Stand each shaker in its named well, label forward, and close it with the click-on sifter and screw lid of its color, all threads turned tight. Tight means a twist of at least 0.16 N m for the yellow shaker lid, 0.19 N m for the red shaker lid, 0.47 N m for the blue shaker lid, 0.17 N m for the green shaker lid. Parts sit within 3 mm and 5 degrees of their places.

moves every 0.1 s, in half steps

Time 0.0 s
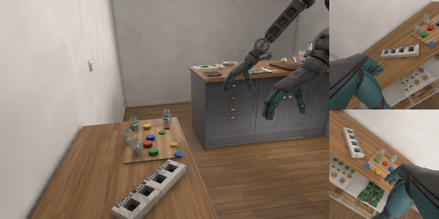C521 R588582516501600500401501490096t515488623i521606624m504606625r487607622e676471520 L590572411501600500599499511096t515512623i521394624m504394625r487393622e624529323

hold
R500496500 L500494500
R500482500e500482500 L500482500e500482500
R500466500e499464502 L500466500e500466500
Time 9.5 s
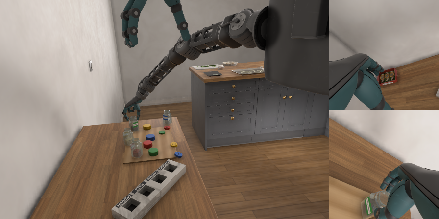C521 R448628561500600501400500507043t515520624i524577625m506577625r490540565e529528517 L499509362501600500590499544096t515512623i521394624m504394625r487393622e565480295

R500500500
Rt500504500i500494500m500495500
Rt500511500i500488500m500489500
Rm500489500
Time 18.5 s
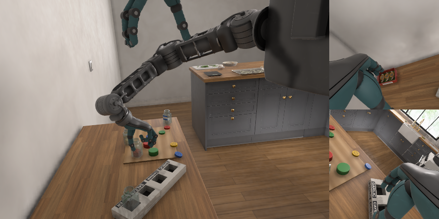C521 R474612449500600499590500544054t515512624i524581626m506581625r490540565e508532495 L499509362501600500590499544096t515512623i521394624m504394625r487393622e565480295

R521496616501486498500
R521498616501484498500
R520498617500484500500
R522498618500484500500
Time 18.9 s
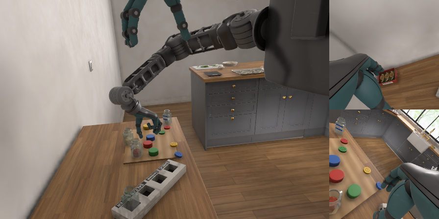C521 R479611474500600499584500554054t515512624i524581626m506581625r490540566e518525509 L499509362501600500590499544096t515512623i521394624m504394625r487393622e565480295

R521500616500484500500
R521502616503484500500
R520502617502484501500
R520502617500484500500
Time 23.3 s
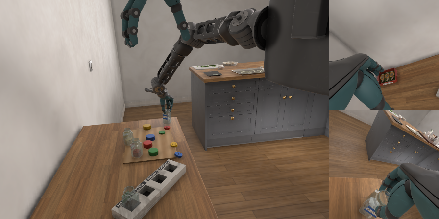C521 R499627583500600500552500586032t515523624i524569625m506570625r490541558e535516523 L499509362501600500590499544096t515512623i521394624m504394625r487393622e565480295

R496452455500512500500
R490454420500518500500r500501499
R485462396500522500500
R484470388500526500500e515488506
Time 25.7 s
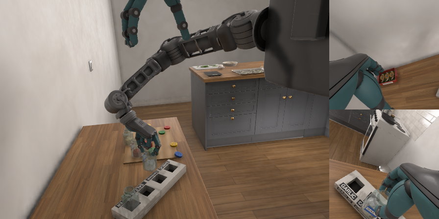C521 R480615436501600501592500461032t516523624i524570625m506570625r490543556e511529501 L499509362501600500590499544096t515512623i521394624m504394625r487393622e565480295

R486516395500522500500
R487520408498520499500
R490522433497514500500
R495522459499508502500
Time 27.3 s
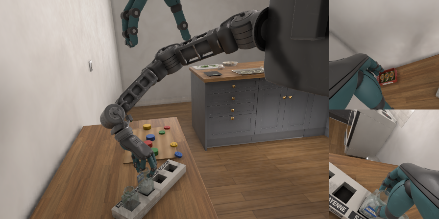C521 R477623418499600499585500448032t515523624i524570625m506570625r490543556e505537489 L499509362501600500590499544096t515512623i521394624m504394625r487393622e565480295

R498510499
R500510500
R502510501
R500510500
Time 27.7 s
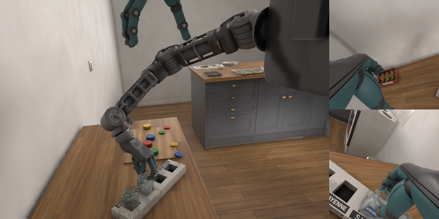C521 R477625418499600499585500448032t515523624i524570625m506570625r490543556e505538488 L499509362501600500590499544096t515512623i521394624m504394625r487393622e565480295

R500510500
R500512500
R500512500
R498510499
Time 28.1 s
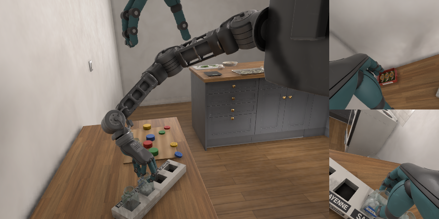C521 R477628418499600499585500448032t515523624i524570625m506570625r490543556e505539487 L499509362501600500590499544096t515512623i521394624m504394625r487393622e565480295

R498508499
R500510500
R500508500
R500504500
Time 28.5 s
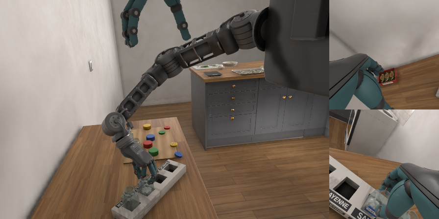C521 R477629418499600499585500448032t515524624i524570625m506570625r490543556e505540486 L499509362501600500590499544096t515512623i521394624m504394625r487393622e565480295

hold
hold
hold
hold
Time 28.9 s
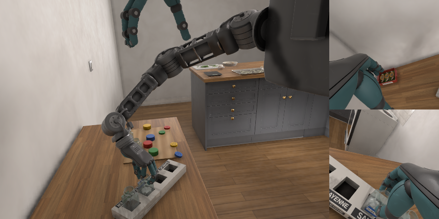C521 R477629418499600499585500448032t515523624i524570625m506570625r490543556e505540486 L499509362501600500590499544096t515512623i521394624m504394625r487393622e565480295

hold
Rt501512497i499494499m500494498
R500498500t500504499i500498499m500498499
R500476500t500499500i500501500m500501500
R499454504
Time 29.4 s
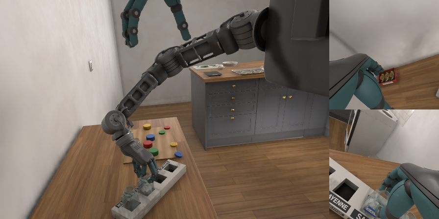C521 R477626418499600499585500448035t515522624i524571625m506572625r490543556e505539487 L500509362501600500590499544096t515512623i521394624m504394625r487393622e565480295

R493446522500498500500t500498500i500503500m500503500
R488454546500492500500t500496500i500505500m500505500r500500501
R483468577500486500500t500491500i500510500m500509500r500498505
R476478602501482498500r500499505
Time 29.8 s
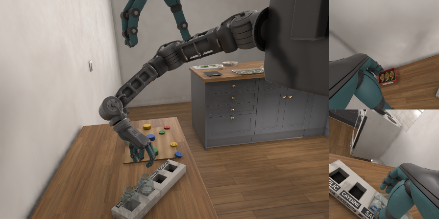C521 R474617430499600499589500454047t515516624i524578625m506578625r490542558e507534494 L499509362501600500590499544096t515512623i521394624m504394625r487393622e565480295

R473488617501480498500m500505500r500499505
R470496617500478500500r500499505
R473502617501478498500r500499505
R473504617503478500500e506486512
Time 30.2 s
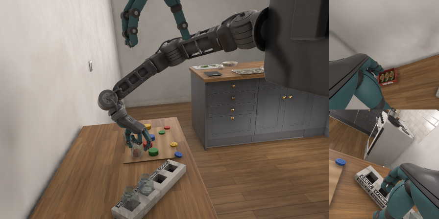C521 R468617456500600499595499469053t515513624i524581625m506581625r490540565e511530500 L499509362501600500590499544096t515512623i521394624m504394625r487393622e565480295

R471508616503478500500
R471510616502478501500
R476514606500480500500
R477514595503484500500
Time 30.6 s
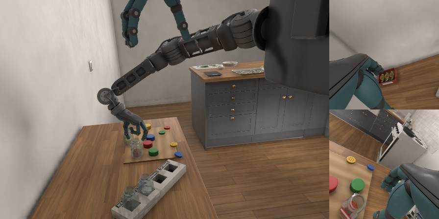C521 R463619480500600499599499484054t515513624i524581625m506581625r490541566e511529501 L499509362501600500590499544096t515512623i521394624m504394625r487393622e565480295

R481516568503490500500
R489516544502494501500
R496510522
hold
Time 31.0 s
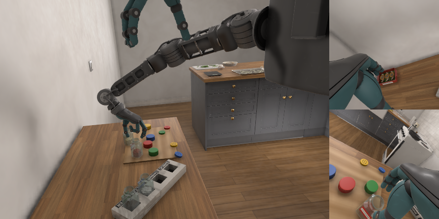C521 R460621488500600500599500488054t515513624i524581625m506581625r490541566e511531499 L499509362501600500590499544096t515512623i521394624m504394625r487393622e565480295

hold
hold
R498520499t500504500i500496500m500496500
R498538499t500506500i499497500m500498500
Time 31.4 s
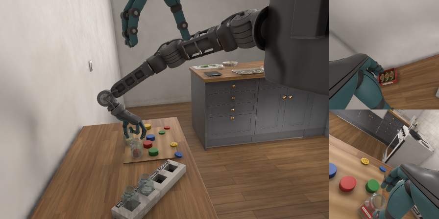C521 R460624488500600500599500488050t515514624i524579625m506580625r490541566e510532499 L499509362501600500590499544096t515512623i521394624m504394625r487393622e565480295

R501540498t500503500i500497500m500497500
R500528500t500505500i499498500m500497500
R500516500t500499500i500500501m500499500
hold
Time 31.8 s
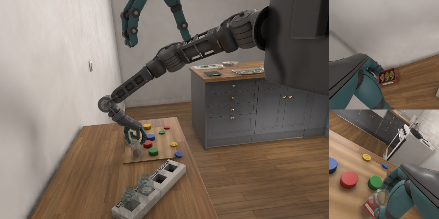C521 R460629488500600500599500488045t515518624i523578626m506577625r490541566e509536495 L499509362501600500590499544096t515512623i521394624m504394625r487393622e565480295

hold
Rt500505500i500493499m500494500
Rt500511500i500487499m500488500
Rt500511500i500487499m500488500
Rt501500500i500499500m500500499
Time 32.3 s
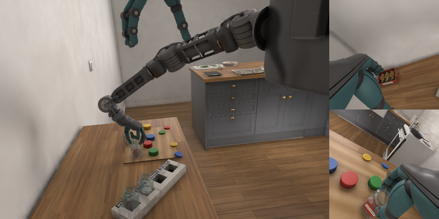C521 R460629488500600500599500488033t515522625i524570626m506569626r490541566e509535495 L499509362501600500590499544096t515512623i521394624m504394625r487393622e565480295

Rt501506498i499499499m500500498r500500499
Rt502514497i499497499m500498498r500500497
Rt501516496i499493498m500494498
Rt501516497i499490498m499492498r500500497
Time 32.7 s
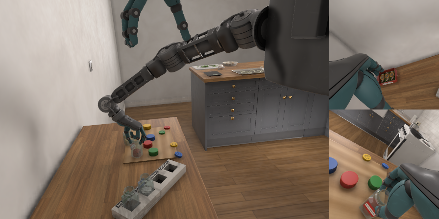C521 R460629488500600500599500488033t516524624i524572625m507571625r490541563e509536495 L499509362501600500590499544096t515512623i521394624m504394625r487393622e565480295

Rm499491498r500500497
hold
Rt501516496m500493498r500500497
R500496500r500501497
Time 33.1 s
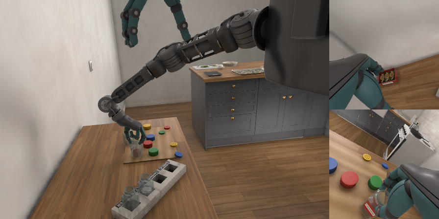C521 R460629488500600500599500488032t515523624i524570625m506569625r490541560e509536495 L499509362501600500590499544096t515512623i521394624m504394625r487393622e565480295

R502478497
R507460488
R519452462500504500500t500516496r500501498
R535454433501506498500
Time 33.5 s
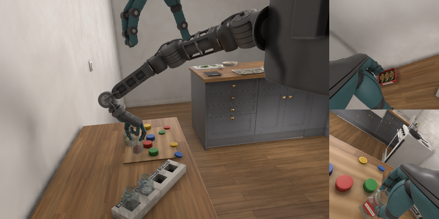C521 R462622484500600500599500487032t515523624i524570625m506569625r490542557e511531500 L499509362501600500590499544096t515512623i521394624m504394625r487393622e565480295

R545464413501506498500
R550476403498508499500
R554484398498510499500
R554490398498508499500
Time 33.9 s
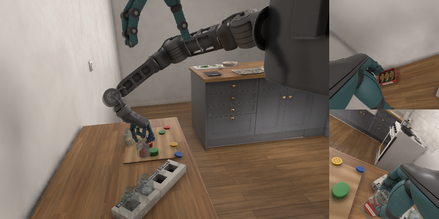C521 R473617464500600501598500481032t515523624i524570625m506569625r490542556e514528504 L499509362501600500590499544096t515512623i521394624m504394625r487393622e565480295

R554496398498508499500e493500492
R553502399498508499500e488504486
R549508407498508499500
R543514419500506500500
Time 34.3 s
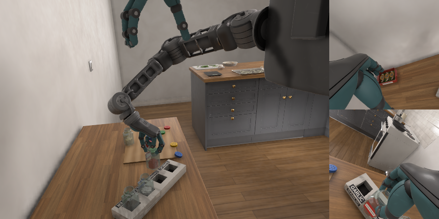C521 R484617442501600501597500475032t515523624i524570625m506569625r490542556e512529502 L499509362501600500590499544096t515512623i521394624m504394625r487393622e565480295

R529518444500504500500
R518520466
R508514486
R502504497
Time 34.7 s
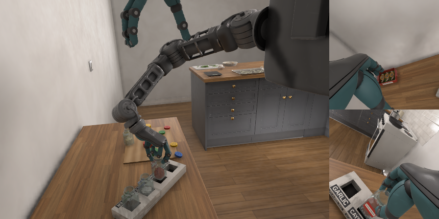C521 R489621434501600501596500474032t515523624i524570625m506569625r490542556e510532498 L499509362501600500590499544096t515512623i521394624m504394625r487393622e565480295

hold
hold
hold
hold
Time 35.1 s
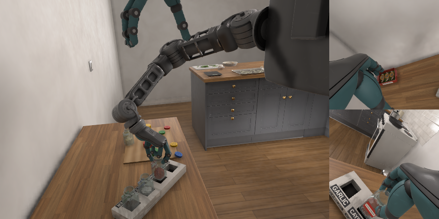C521 R489621434501600501596500474032t515523624i524570625m506569625r490542556e510532499 L499509362501600500590499544096t515512623i521394624m504394625r487393622e565480295

hold
hold
R500502500
R498506499497498500500
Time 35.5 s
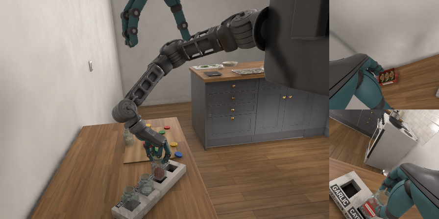C521 R489621434501600501596500474032t515523624i524570625m506569625r490542556e510532499 L499509362501600500590499544096t515512623i521394624m504394625r487393622e565480295

R498510499
R498510499
R500510500
R500510500
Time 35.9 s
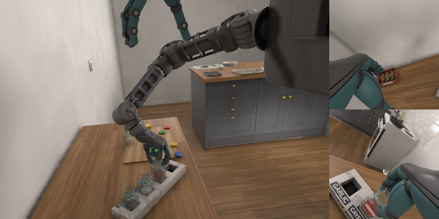C521 R489623434500600499597499474032t515523624i524570625m506569625r490542556e510533498 L499509362501600500590499544096t515512623i521394624m504394625r487393622e565480295

R500512500
R500512500
R500510500
R499510502
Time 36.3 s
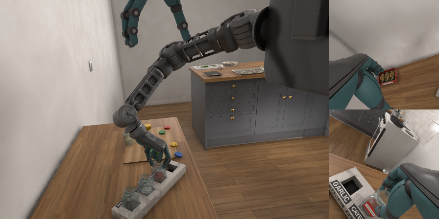C521 R489626434501600499597499475032t515523624i524570625m506569625r490542556e510535497 L499509362501600500590499544096t515512623i521394624m504394625r487393622e565480295

R499510502
R500510500
R501510498
R500510500
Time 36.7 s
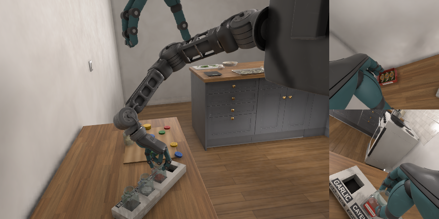C521 R489628434501600499597499474032t515523624i524570625m506569625r490542556e510536496 L499509362501600500590499544096t515512623i521394624m504394625r487393622e565480295

R500508500
hold
hold
hold
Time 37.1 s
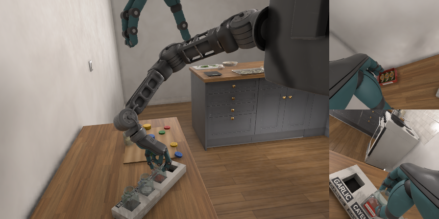C521 R489629434500600499597499474032t515523624i524570625m506569625r490542556e510536496 L499509362501600500590499544096t515512623i521394624m504394625r487393622e565480295

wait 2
Rt501508498i499495499m500496499
R500496500t500501500i500499500m500499500
R500476500t500498500i500502500m500502500
R498456503
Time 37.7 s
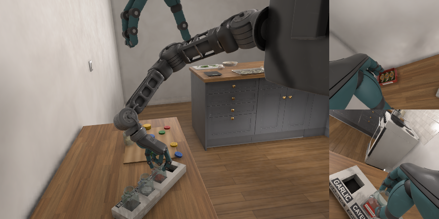C521 R489628434501600499597499475034t514521624i524571625m506570625r490542556e510535497 L500509362501600500590499544096t515512623i521394624m504394625r487393622e565480295

R488450519500492500500t500498500i500503500m500503500
R479456542500482500500t500492500i500509500m500509500r500499502
R466466569500472500500t500491500m500509500r500499505
R453474593500464500500m500507500r500499505
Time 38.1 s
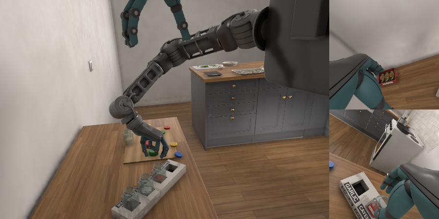C521 R484618442500600499599500487048t514515624i524579625m506578625r490541558e511531500 L499509362501600500590499544096t515512623i521394624m504394625r487393622e565480295

R449482602500458500500r500499506
R448488603500452500500i500501500r500499505
R447494605503448500500r500499504
R446496607503446500500m500501500e497486500
